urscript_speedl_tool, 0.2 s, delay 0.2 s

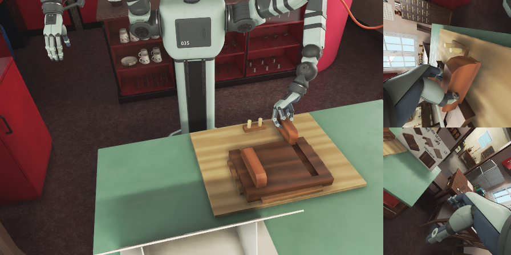R -454 441 931, 0 100 0, 2 0 -100, 81, tips 13 -10 103, 18 89 104, 3 90 105, -11 90 102. L 304 722 834, 11 87 -49, 98 0 22, 27, tips 13 -19 104, 20 -58 105, 6 -58 105, -8 -36 47. Base. Camera 798, -3 65 76, 100 5 0

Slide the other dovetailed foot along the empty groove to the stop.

speedl(in_tool([0.000, 0.000, 0.000, 0.00, 0.00, 0.00]), a=5) # right
rq_move(0) # right
set_thumb([0.000, 0.000, 0.000]) # right
set_index([0.000, 0.000, 0.000]) # right
set_middle([0.000, 0.000, 0.000]) # right
set_ring([0.000, 0.000, 0.000]) # right
speedl(in_tool([-0.160, -0.003, 0.096, 0.00, 0.00, 0.00]), a=5) # left
rq_move(218) # left
set_thumb([0.000, 0.000, 0.000]) # left
set_index([0.000, 0.000, 0.000]) # left
set_middle([0.000, 0.000, 0.000]) # left
set_ring([0.000, 0.000, 0.000]) # left
set_base([0.000, 0.000, 0.00])
